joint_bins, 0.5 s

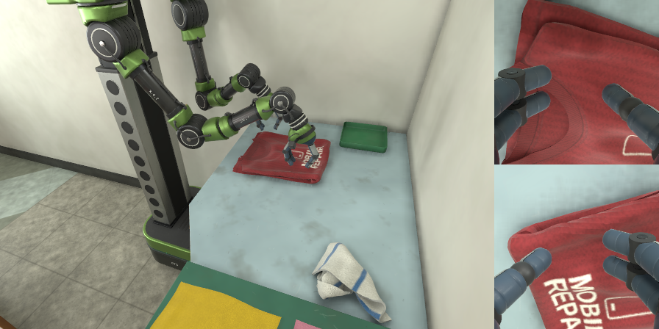R joints -11 26 92 -12 -80 -164, 659 -127 84, -1 0 -100, -99 12 1, 40, tips 0 -29 146, 12 29 146, -12 28 147. L joints -23 0 127 -21 -90 -154, 467 101 77, 3 1 -100, 99 17 3, 40, tips 0 29 146, 12 -28 146, -12 -28 146. Torso joints 558. Base. Camera 812 -915 676, -33 73 -60, 93 37 -6

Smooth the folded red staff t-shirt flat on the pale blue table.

129 136 91 129 157 132 81 128 128 128 128 128 128 128 128 128 122 119 115 124 149 139 81 128 128 128 128 128 128 128 128 128 128 128 128 128
